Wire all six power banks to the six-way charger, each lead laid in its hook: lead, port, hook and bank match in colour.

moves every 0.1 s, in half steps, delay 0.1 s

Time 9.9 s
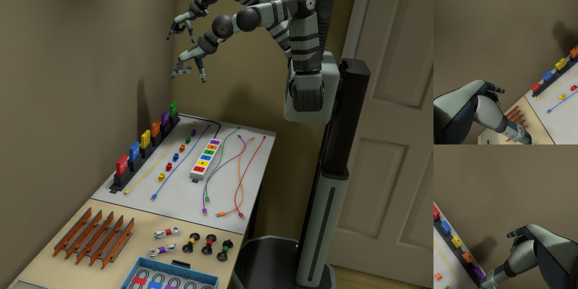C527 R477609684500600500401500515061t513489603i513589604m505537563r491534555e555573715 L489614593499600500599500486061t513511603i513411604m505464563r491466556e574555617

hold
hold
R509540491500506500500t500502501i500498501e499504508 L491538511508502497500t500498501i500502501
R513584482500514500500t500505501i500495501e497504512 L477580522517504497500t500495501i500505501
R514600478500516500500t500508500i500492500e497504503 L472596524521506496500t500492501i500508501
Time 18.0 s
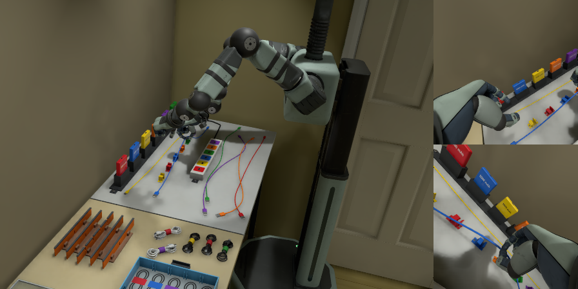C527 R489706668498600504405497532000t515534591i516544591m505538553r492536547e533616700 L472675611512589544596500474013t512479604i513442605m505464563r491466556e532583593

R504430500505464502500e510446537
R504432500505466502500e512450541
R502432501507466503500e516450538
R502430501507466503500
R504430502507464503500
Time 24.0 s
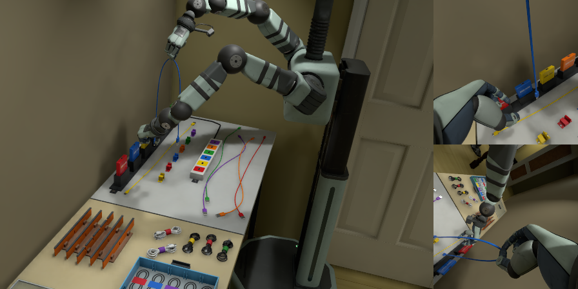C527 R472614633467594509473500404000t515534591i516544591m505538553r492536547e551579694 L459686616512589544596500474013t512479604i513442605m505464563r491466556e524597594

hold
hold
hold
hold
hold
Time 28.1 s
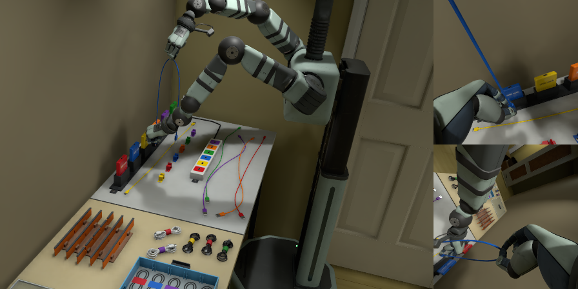C527 R472614633467594509473500404000t515534591i516544591m505538553r492536547e551579694 L461694635499589546600500501000t513468604i513453605m505464562r491466555e524595610

Lm500500497
Lr500500498
R502502505 L497498503500502500500i501507498m500500497r500500498
R492518523 L467496505498512499500
R479534541 L437496504498522499500m500500497r500500498
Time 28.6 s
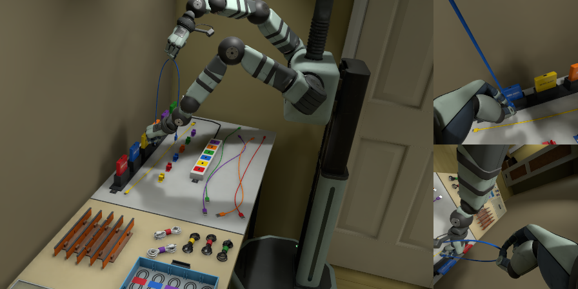C527 R472615634467594509473500404000t515534591i516544591m505538553r492536547e551579694 L460694635500589546600500499000t513467604i513453605m505463557r491466552e524595610

R471542550 L428500505498522499500
R471542550 L432502505497518501500r500499498
R474538548 L443502505499516502500
R481534542 L455502504499512502500
R490520526 L473502501499506502500
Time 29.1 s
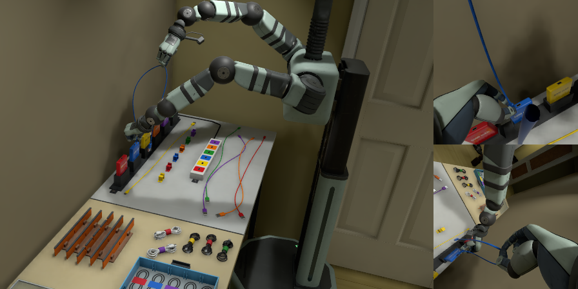C527 R464626647467594509473500404000t515534591i516544591m505538553r492536547e546582703 L442695636509590543598499481000t513467604i513453605m505463555r491465549e518610605

R498508514 L490498502
L499498502
hold
L504498502
R504500502
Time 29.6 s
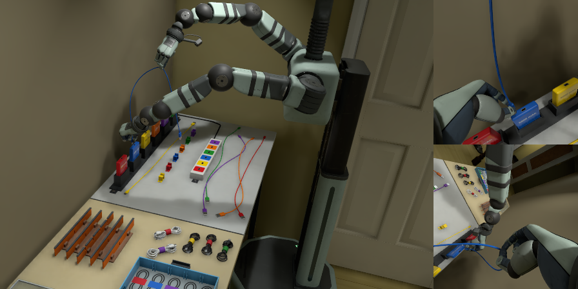C527 R463628649467594509473500404000t515534591i516544591m505538553r492536547e545584705 L439695636509590543598500480000t513467604i513453605m505463555r491465549e517616604

hold
hold
L504498502500502500500
hold
hold
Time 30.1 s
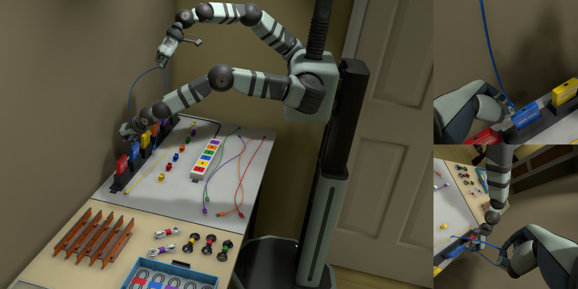C527 R463629649467594509473500404000t515534591i516544591m505538553r492536547e545584705 L439695636510590543598500479000t513467604i513453605m505463555r491465549e517616604

hold
hold
hold
hold
hold
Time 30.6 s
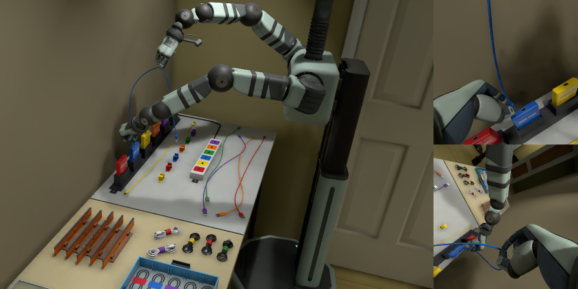C527 R463628649467594509473500404000t515534591i516544591m505538553r492536547e545584705 L439695636509590543598500479000t513467604i513453605m505463555r491465549e517617604

hold
hold
hold
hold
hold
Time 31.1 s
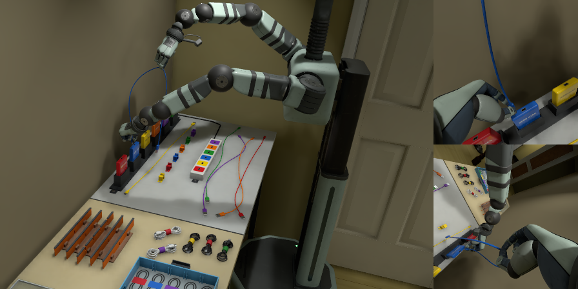C527 R463628649467594509473500404000t515534591i516544591m505538553r492536547e545584705 L439695636509590543598500479000t513467604i513453605m505463555r491465549e517617604

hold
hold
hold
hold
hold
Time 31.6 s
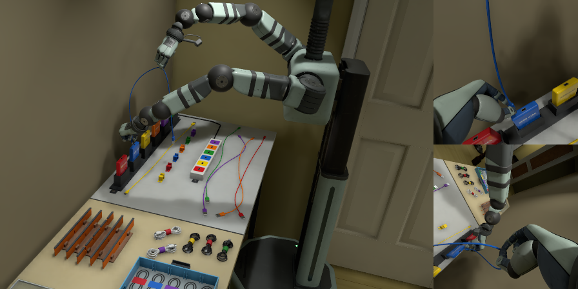C527 R463628649467594509473500404000t515534591i516544591m505538553r492536547e545584705 L439695636509590543598500479000t513467604i513453605m505463555r491465549e517617604

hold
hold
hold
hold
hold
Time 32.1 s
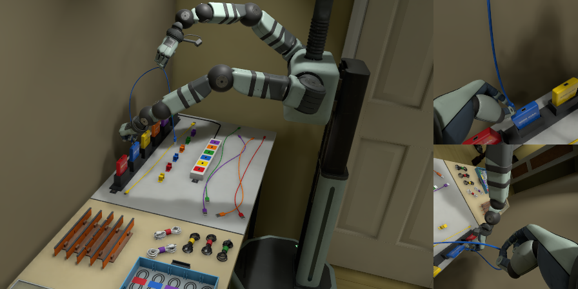C527 R463628649467594509473500404000t515534591i516544591m505538553r492536547e545584705 L439695636509590543598500479000t513467604i513453605m505463555r491465549e517617604

L510500513501498503500
L514504524502498505500
L512504523502500505500
L510504517500500504500
L507506510
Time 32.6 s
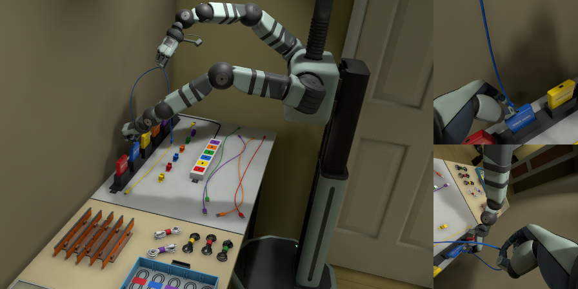C527 R463628649467594509473500404000t515534591i516544591m505538553r492536547e545584705 L440697640506589544598503480000t513467604i513453605m505463555r491465549e518615606

L505508504
L504508502
L503506499
L503504499
L504502502
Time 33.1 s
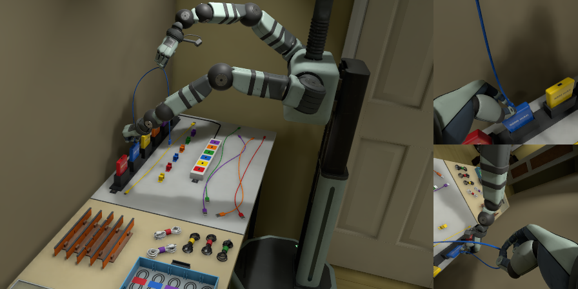C527 R463628649467594509473500404000t515534591i516544591m505538553r492536547e545584705 L440699640506589544598504480000t513467604i513453605m505463555r491465549e517616607

hold
hold
hold
hold
hold
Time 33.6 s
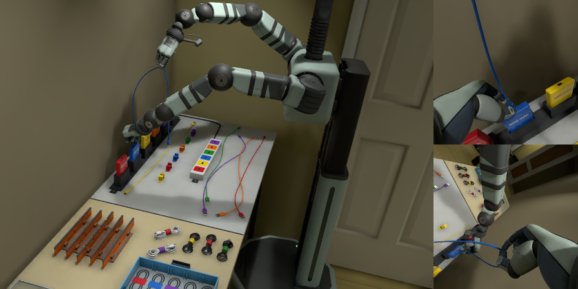C527 R463628649467594509473500404000t515534591i516544591m505538553r492536547e545584705 L440699641506589544598504480000t513467604i513453605m505463555r491465549e517617607

hold
hold
hold
hold
hold
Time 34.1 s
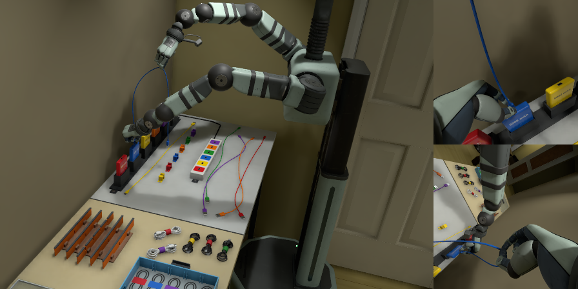C527 R463628649467594509473500404000t515534591i516544591m505538553r492536547e545584705 L440699641506589544598504480000t513467604i513453605m505463555r491465549e517617607

hold
hold
hold
hold
hold
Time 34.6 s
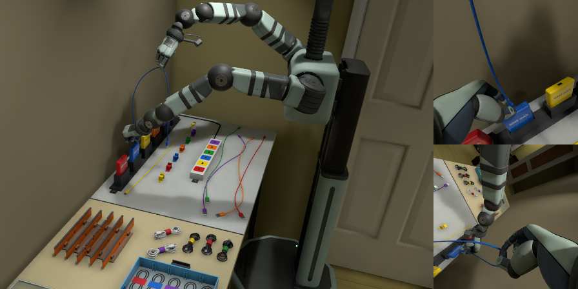C527 R463628649467594509473500404000t515534591i516544591m505538553r492536547e545584705 L440699641506589544598504480000t513467604i513453605m505463555r491465549e517617607

L504502502t501492497i502509497m500499499
L505504502t502485494i503516493
L505506502500504500500t503479490i504521489r500499499
L505510502500506500500m500500499
L505514502500506500500i504521489r500499498
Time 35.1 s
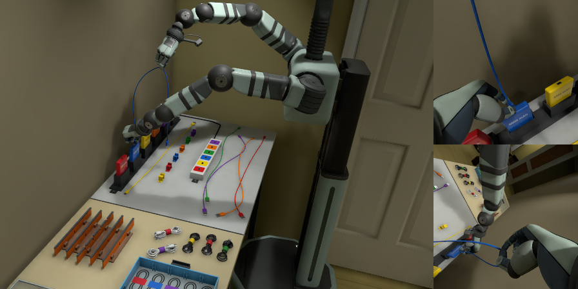C527 R463628649467594509473500404000t515534591i516544591m505538553r492536547e545584705 L440700640506589544597504478000t513466604i514454605m505462554r491464548e517618606

L507518503501506498500i504521490m500500499
L509522504501506498500
L509526504499506497500
L508526506499506497500
hold
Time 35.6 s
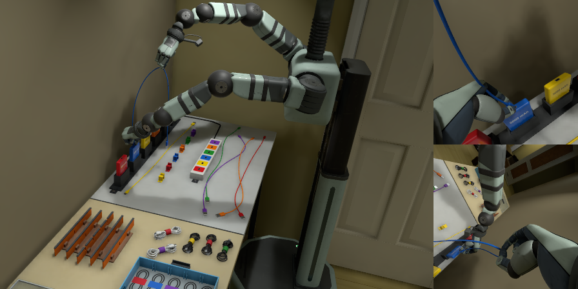C527 R463628649467594509473500404000t515534591i516544591m505538553r492536547e545584705 L440701640508589545596505473000t513465603i514453605m505462553r491464547e517622605

L510518507499500497500
L509514509499496497500
L507508508499492497500
L507502508499490497500
L506500507499492497500
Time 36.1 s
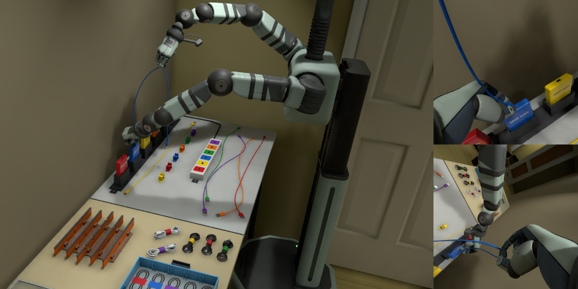C527 R463629649467594509473500404000t515534591i516544591m505538553r492536547e545584705 L440701640506589545597505477000t513465603i513453605m505462553r491464547e517621605

L506500507498496499500
hold
hold
hold
hold
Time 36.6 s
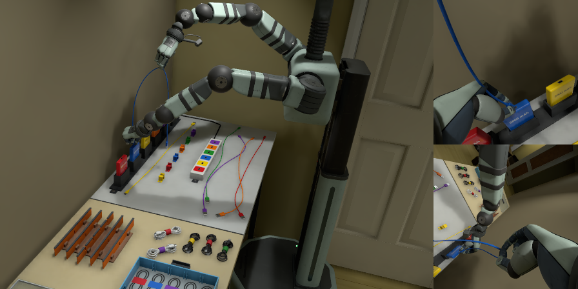C527 R463628649467594509473500404000t515534591i516544591m505538553r492536547e545584705 L440701640505589545598504480000t513465603i513453605m505462553r491464547e517618606

L505500504
L505498504
L503498503
L503498503
hold
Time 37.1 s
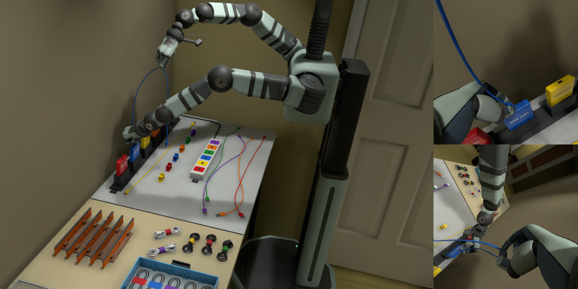C527 R463628649467594509473500404000t515534591i516544591m505538553r492536547e545584705 L440700640506589544598504480000t513465604i513453605m505462553r491464547e517618606

hold
hold
L504498506490500502500
L504498511480500506500
L506498511477500507500
L508498512478500505500
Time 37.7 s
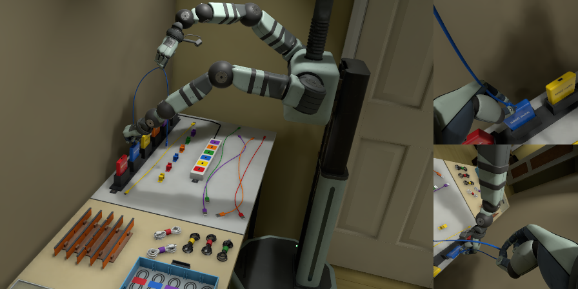C527 R463628649467594509473500404000t515534591i516544591m505538553r492536547e545584705 L440700641503593536598505479000t513465603i513453605m505462553r491464547e518615610

L505500509486500502500
L505500504493500501500
hold
hold
Lt504480491m500500499
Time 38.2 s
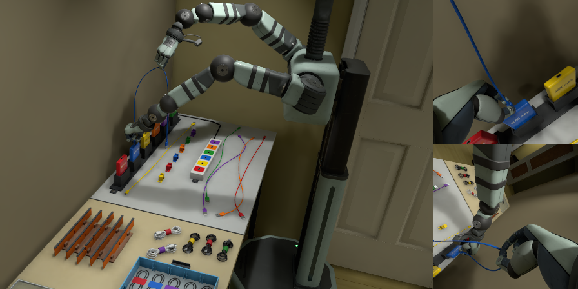C527 R463628649467594509473500404000t515534591i516544591m505538553r492536547e545584705 L441700641501596527598505479000t513465603i513453605m505462553r491464547e519612616

hold
hold
hold
hold
hold
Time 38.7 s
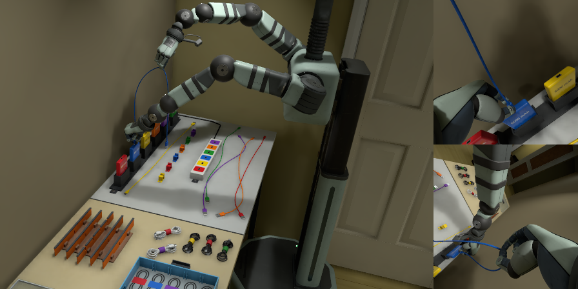C527 R463628649467594509473500404000t515534591i516544591m505538553r492536547e545584705 L441700641501596527598505479000t513465604i513453605m505462552r491464547e519612616

hold
hold
L504504502499500497500
L504506502497502492500t504481491i504520490
L504510502498502490500
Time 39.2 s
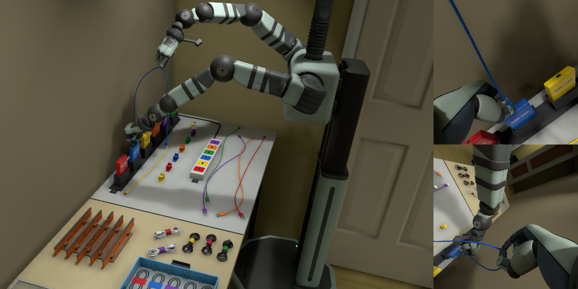C527 R463628649467594509473500404000t515534591i516544591m505538553r492536547e545584705 L441700641502596527598504479000t513465604i513453605m505462552r491464547e519612616

L504512500498500490500
Lt504482492i504519491
hold
hold
hold
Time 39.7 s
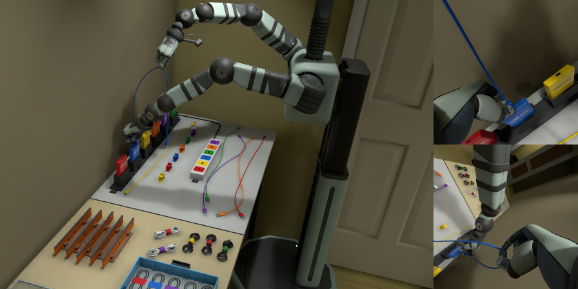C527 R463628649467594509473500404000t515534591i516544591m505538553r492536547e545584705 L441701641507596526598499478000t514465603i513453605m505462552r491464547e519614615

hold
Lt503483493
hold
L505510502500502496500t503479490i504523489
L506512501499502493500t504477489i505524488
